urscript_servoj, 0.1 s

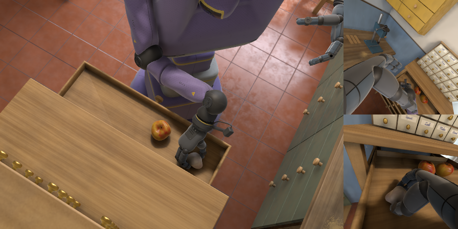R joints 30 0 -27 92 -30 -99 103, 556 -179 25, 44 11 -89, 23 -97 -1, 39, tips 17 12 106, 26 66 106, 7 66 106. L joints 62 41 -26 134 71 -79 118, 412 100 378, 3 -95 -32, -94 -13 32, 83, tips 17 11 104, 26 -92 107, 7 -92 107. Torso joints 450. Camera 767 -397 1074, -33 17 -93, 25 96 9
servoj([0.5164, -0.0024, -0.4785, 1.6009, -0.5243, -1.7284, 1.8041]) # right
rq_move(135) # right
set_thumb([0.017, 0.012, 0.106]) # right
set_index([0.026, 0.066, 0.106]) # right
set_middle([0.007, 0.066, 0.106]) # right
servoj([1.0773, 0.7226, -0.4587, 2.3317, 1.2336, -1.3754, 2.0602]) # left
rq_move(0) # left
set_thumb([0.017, 0.011, 0.104]) # left
set_index([0.026, -0.092, 0.107]) # left
set_middle([0.007, -0.092, 0.107]) # left
set_torso([0.450])

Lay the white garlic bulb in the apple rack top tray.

rq_move(117) # right
set_thumb([0.017, 0.008, 0.106]) # right
set_index([0.026, 0.070, 0.106]) # right
set_middle([0.007, 0.070, 0.106]) # right
